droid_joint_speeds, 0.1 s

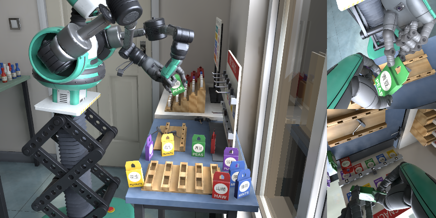R joints 133 3 -113 126 61 -85 8, 411 18 275, 82 -54 -18, 29 67 -68, 0, tips 15 39 125, 16 55 126, 6 45 64, -10 43 57, -22 41 52. L joints 108 5 -95 75 113 -103 -95, 447 -25 258, 37 28 -89, 90 11 42, 30, tips 15 -16 124, 15 -77 125, 7 -44 64, -10 -41 57, -22 -41 51. Torso joints 255. Base. Camera 528 -1213 583, -11 94 -33, 99 11 0

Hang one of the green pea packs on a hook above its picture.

[0.00, 0.00, 0.00, 0.00, 0.00, 0.00, 0.00, 0.97, 0.000, -0.049, 0.001, -0.009, 0.048, 0.000, 0.000, 0.000, 0.021, 0.001, -0.012, 0.012, -0.006, -0.002, 0.012, 0.00, 0.00, 0.00, 0.00, 0.00, 0.00, 0.00, 0.85, 0.000, 0.000, 0.000, 0.000, 0.000, 0.000, 0.000, 0.000, 0.000, 0.000, 0.000, 0.000, 0.000, 0.000, 0.000, 0.000, 0.000, 0.000, 0.00]
